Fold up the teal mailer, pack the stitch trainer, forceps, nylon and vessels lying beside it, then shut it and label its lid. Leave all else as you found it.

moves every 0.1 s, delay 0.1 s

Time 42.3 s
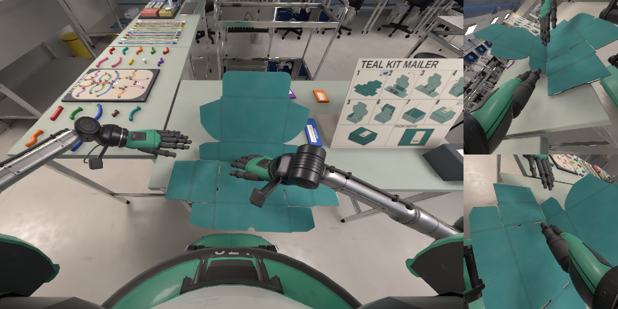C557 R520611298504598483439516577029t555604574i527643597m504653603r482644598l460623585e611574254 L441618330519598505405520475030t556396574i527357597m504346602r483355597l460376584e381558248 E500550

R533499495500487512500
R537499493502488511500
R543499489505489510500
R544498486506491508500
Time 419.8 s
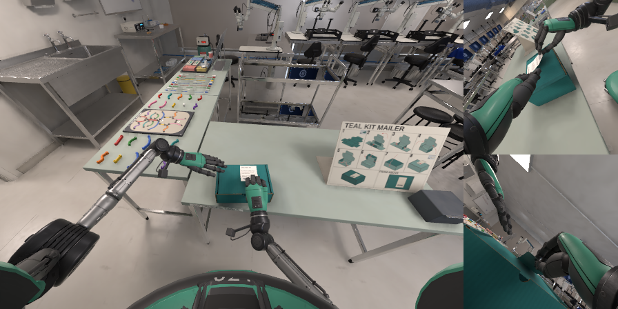C546 R519631344502543590486411543000t515541623i521553625m503550624r488549621l472550610e572603227 L470636354514599502402514485028t555396574i526360601m504347602r482355598l460379588e416587273 E500545

hold
R498500497
R496500495
R495500493
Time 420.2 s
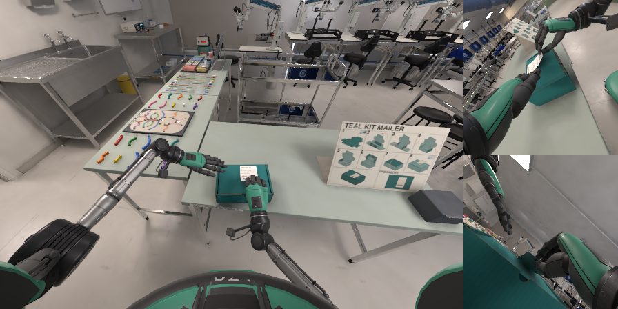C546 R519631343502543590486411543000t515541623i521553625m503550624r488549621l472550610e572603227 L470636354514599502402514485028t555396574i526360601m504347602r482355598l460380588e416587273 E500545

R496500494 Li501497496
R497500496
hold
Li500497496
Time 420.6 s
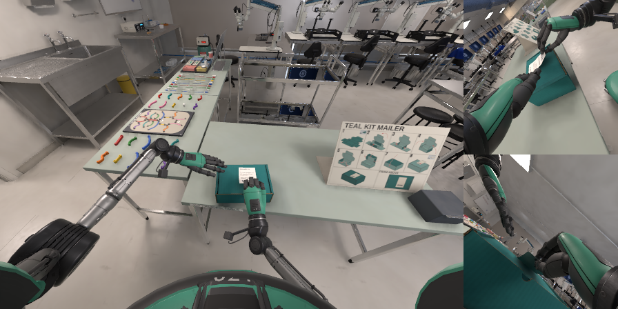C546 R517631341502543590486411543000t515541623i521553625m503550624r488549621l472550610e571602225 L470636354514599502402514485028t555396574i527360601m504347602r482355598l460379588e416587273 E500545

hold
L502500500
L514502501
L528504502
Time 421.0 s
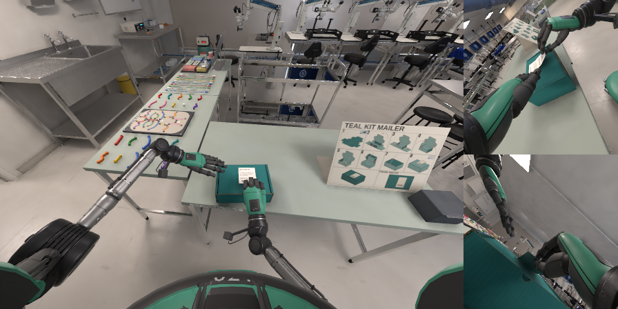C546 R517631341502543590486411543000t515541623i521553625m503550624r488549621l472550610e571602225 L471636354514599502402514485028t555396574i526360601m504347602r482355598l460379588e416587273 E500545

Rt498511496i499490496m501494497 L538505502
L540505502
L537507502
L531509502
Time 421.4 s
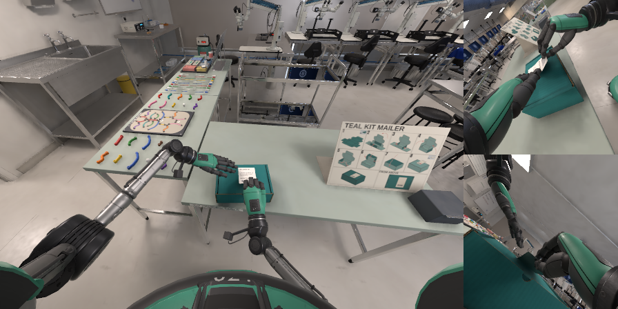C546 R517631341502543590486411543000t515541624i521552625m504551625r488549621l472550610e571602225 L484638354514599502402514485028t555396574i526360601m504347602r482355598l460379588e423588276 E500545

L519512501
L508514500
L501515499
L499515499
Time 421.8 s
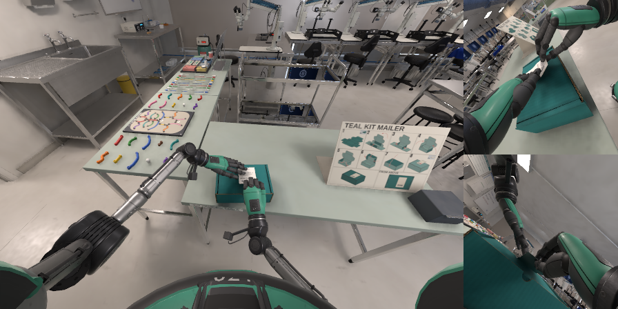C546 R517631341502543590486411543000t515541624i521552625m504551625r488549621l472550610e571602225 L493643355514599502402514484028t555396574i526360601m504347602r482355598l460379588e429589278 E500545

L499515500
L500515499m500501501
L500513498m499501502
Li501500499m499501502
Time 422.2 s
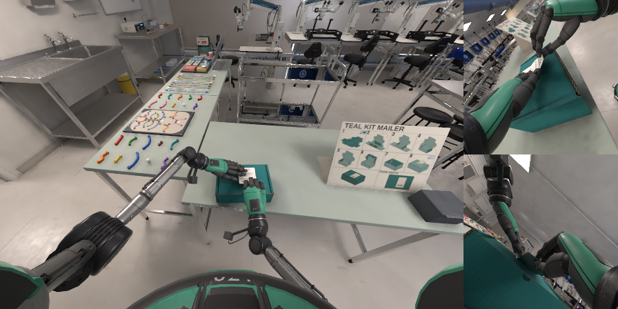C546 R518631341503543590486411543000t515541624i521552625m504551625r488549621l472550610e571603226 L493647356517599503403517485032t555396574i526355596m505344599r483354596l460379588e431589278 E500545

L500509499i501501501m499502503
Rt500512495i499491496 Li501501500m499504505r500502503
Rt500509497i499494498m501495498 Li501502501m499506507r500503503
R500498500t500503499i500498499m500498499 Li501502501m499506507
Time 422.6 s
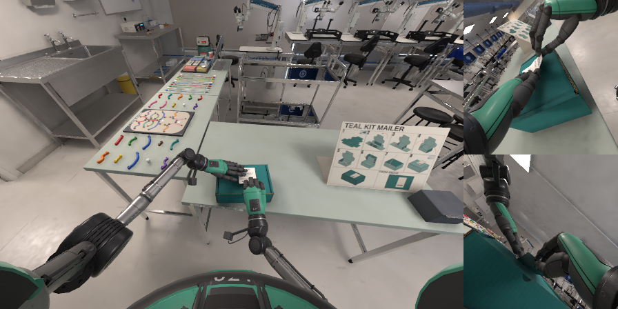C546 R517631341502543590486411543000t515541624i521552625m504551625r488549621l472550610e571603226 L493648356519598503403519485033t555396574i527354594m505343598r483353595l460379588e431590278 E500545

R500496500t500499500i501500500m500501500r500501500l500501500 Li501502501m499506507r499502502
R501496500t500499500i501501500m500502500r500502500l500502500 Li501502500m499507508r499503504
R501496499t500499500i500503500m500503500r500503500l500503500 Li501501499m498508509r499504504
R501496499t500499499i500503500m500503500r500503500l500503500 Li501500498
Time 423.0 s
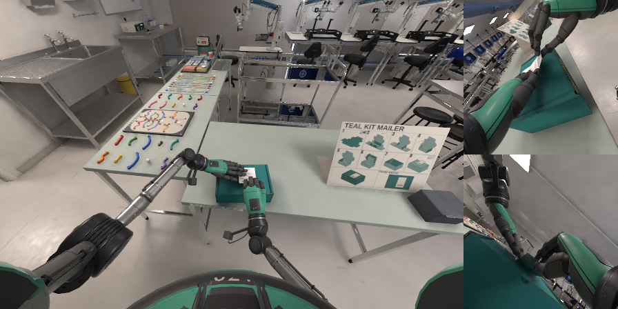C546 R517630341502543590486411543000t515538624i521552625m504551625r488549621l472551610e571602225 L493648356519598503403519485033t555396574i527354594m505344598r482354596l460379588e431590278 E500545

R501496500t499495499i500506500m500507500r500508500l500507500e503500500 Li501503501m498509510l500498497
Rt499494499i500506500m500508500r500509501l500511500 Li502502502r499504505
Rt499495500i500506501r499509501l500509500 Lm498510511
Rt499497500l500506500 Li501502503
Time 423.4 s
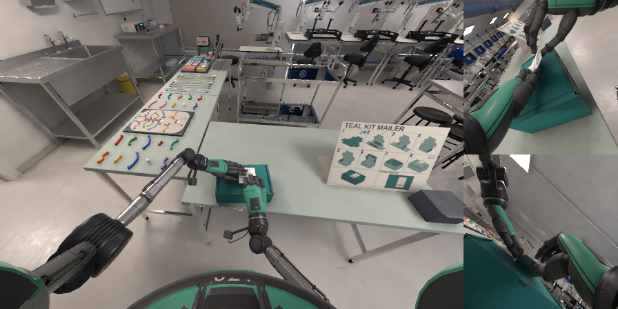C546 R517628341502543590486411543011t516532624i521558625m504558625r488557621l473558610e572602225 L493647356519598504403519485032t555396574i527355592m505344598r482354596l461379588e431590277 E500545

Li501502504m498511512
Li501502504m498512512r499505505
R501500496 Li501503504m498512513
R501499488t498501500 Lm498512513
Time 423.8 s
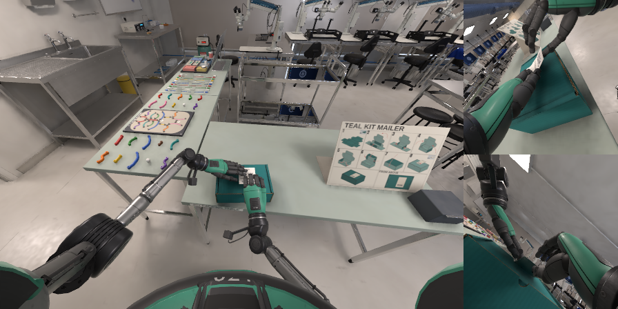C546 R517628341502543590486411543018t516528624i521561626m504561625r487562622l473564610e572602225 L493647356519598504403519485032t555396574i527355594m505345599r482355597l461379588e431590278 E500545

R501497482t498503499 L499509499498500506500m498512513
R501494477 Lm496513513r499504505
R506487478t498506499 L497508500i499503503m494512513
R514479484t499504499 Li499503504m493513513
